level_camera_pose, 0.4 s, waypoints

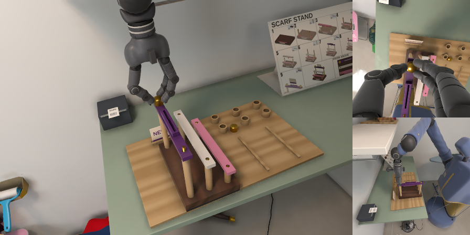R -101 364 569, 0 100 4, 92 -2 40, 13, tips 0 -20 176, 15 14 177, -15 16 178. Base. Camera 607, -8 62 78, 99 12 0
R475591392500600504592498540013t500500500i500500500m500500500 B500500500

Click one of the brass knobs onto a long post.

R475592392500600504592498540001t500513495i500491497m500490497
